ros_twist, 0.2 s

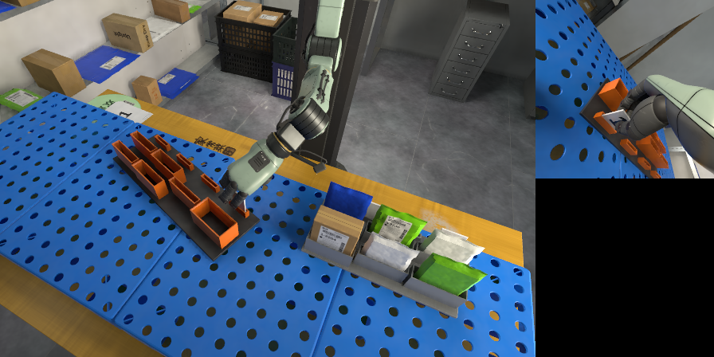R 620 -104 156, -6 -43 -90, 90 -42 14, 14, tips 20 39 149, 31 73 150, 8 73 150, -13 48 79. Camera 1048 94 774, -62 -18 -76, -29 96 1

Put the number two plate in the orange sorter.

twist: {linear: {x: -0.002, y: 0.001, z: 0.054}, angular: {x: 0.00, y: 0.00, z: 0.00}}
gripper: {position: 0.014}
thumb: {thumb_x: 0.000, thumb_y: 0.000, thumb_z: 0.000}
index: {index_x: 0.000, index_y: 0.000, index_z: 0.000}
middle: {middle_x: 0.000, middle_y: 0.000, middle_z: 0.000}
ring: {ring_x: 0.000, ring_y: 0.000, ring_z: 0.000}
